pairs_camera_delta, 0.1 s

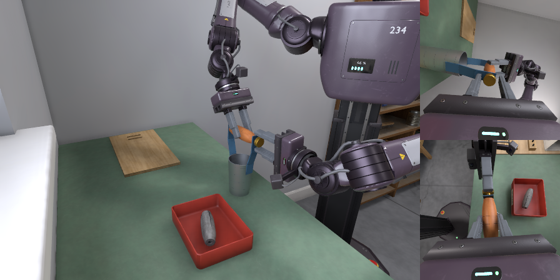R 92 -21 770, 30 95 -9, -84 21 -50, 33. L 131 5 717, -55 -35 76, -8 -89 -46, 39. Base. Camera 1268, -1 -91 -41

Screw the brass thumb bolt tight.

R: position x=+0 y=+0 z=+0 rotation rx=+0.1 ry=+0.0 rz=+0.0 grip=-33 | L: position x=+0 y=+0 z=+0 rotation rx=+0.0 ry=+0.0 rz=+0.1 grip=-39 | base forward=+0 left=+0 turn_left=+0.0
